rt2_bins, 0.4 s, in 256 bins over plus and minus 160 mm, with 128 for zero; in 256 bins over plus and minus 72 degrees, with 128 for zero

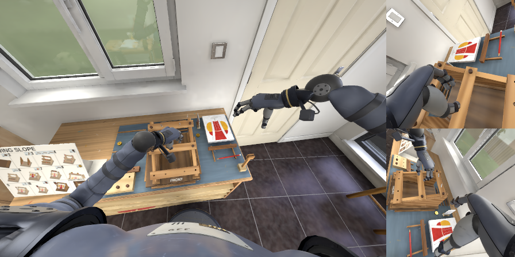R 495 -181 1171, 5 13 -99, 37 92 14, 96, tips 15 -12 123, 24 106 124, 7 107 125, -10 40 66, -22 39 60. L 445 132 1010, 15 3 -99, -84 53 -11, 34, tips 15 -22 125, 24 -71 125, 6 -71 125, -9 -39 65, -21 -40 58. Base. Head 6 52. Camera 126 8 1558, 61 6 -79, 11 -99 0

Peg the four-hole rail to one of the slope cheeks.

0 128 128 128 128 128 128 0 128 128 128 128 128 128 128 128 128 128 128 128 128 128 128 99 198 135 126 150 124 164 128 128 128 128 128 128 128 128 128 127 127 129 129 129 130 128 128 128 128 128
